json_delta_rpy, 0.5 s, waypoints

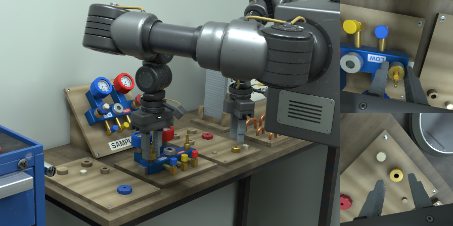R 378 -192 49, 0 0 -100, -79 62 0, 39. L 482 94 52, 0 0 -100, 22 97 0, 26. Base. Camera -340 1237 595, 53 -79 -29, -82 -57 4

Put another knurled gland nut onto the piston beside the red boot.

{"right": {"position": {"x": 0.2, "y": -0.1, "z": -0.3}}, "left": {"position": {"x": 0.2, "y": -1.1, "z": -0.2}, "rotation": {"roll": 0.1, "pitch": 0.0, "yaw": -17.5}, "grip": 0.14}, "base": {"forward": 0.1, "left": 0.0, "turn_left": 0.0}}
